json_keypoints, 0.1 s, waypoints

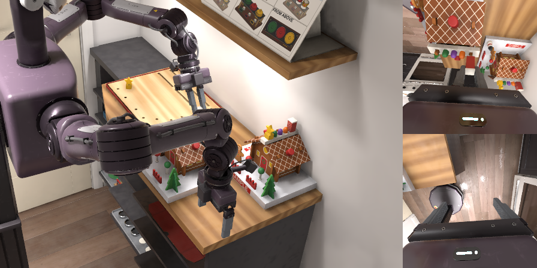R 363 -401 191, 0 0 -100, 0 -100 0, 110. L 545 16 214, 4 -50 -86, 100 7 0, 21. Base. Camera -181 -1216 1169, 42 69 -59, 88 -48 6
{"right": {"points": [363.5, -401.1, 311.4, 363.2, -335.8, 191.5, 363.2, -465.8, 191.2]}, "left": {"points": [540.4, 75.9, 317.9, 565.2, 17.0, 214.3, 524.5, 14.1, 214.3]}, "base": [0.0, 0.0, 0.000]}

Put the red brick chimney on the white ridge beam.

{"right": {"points": [363.3, -400.1, 311.7, 363.2, -335.0, 191.8, 363.2, -465.0, 191.6]}, "left": {"points": [540.8, 76.5, 314.1, 555.6, 16.9, 210.6, 535.2, 15.4, 210.5]}, "base": [0.7, -0.1, 0.000]}
